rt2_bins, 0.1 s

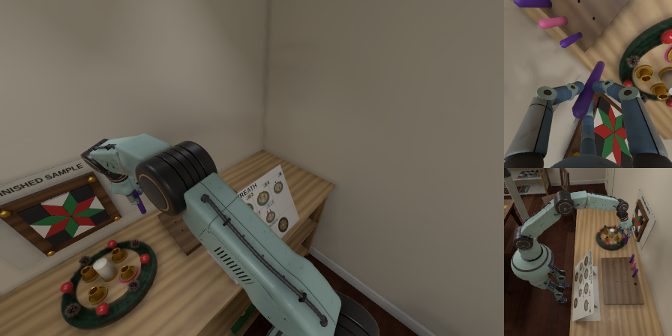R 716 90 257, 34 -13 -93, -16 97 -19, 16, tips 0 -15 146, 14 8 146, -15 9 146. Base. Camera 30 148 782, 56 -57 -60, -71 -70 0

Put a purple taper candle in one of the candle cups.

0 125 150 125 129 130 130 253 128 128 128 128 128 128 128 128 128 128 128 128
